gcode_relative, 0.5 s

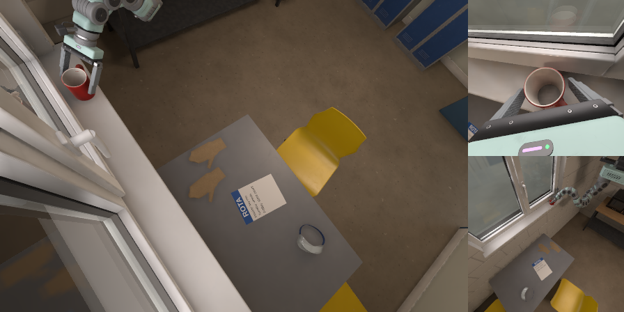R 555 455 1347, 61 27 -75, 42 -91 0, 104. Base. Camera 543 1110 2171, -33 -14 -93, -78 59 19

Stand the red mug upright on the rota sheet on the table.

G91 G1 X8.5 Y3.7 Z-10.5 A0.0 B0.0 C0.0 S64.0
